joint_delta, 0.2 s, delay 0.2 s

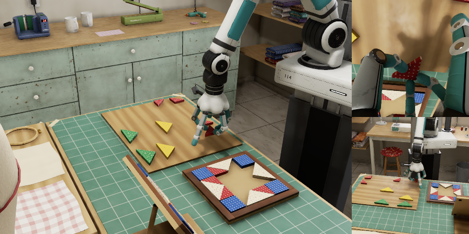R joints 22 27 127 -1 26 -139, 439 -156 70, 0 -1 -100, -47 88 -1, 25, tips 0 -21 132, 100 -32 139, 12 16 133, -12 16 133, -101 -33 139. Torso joints 767. Base. Camera 1314 585 727, -61 -64 -47, -73 69 1

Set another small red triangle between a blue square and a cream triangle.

R340518484513501632485t500503498i500500500m498498498r502498499l495498496 B500500500
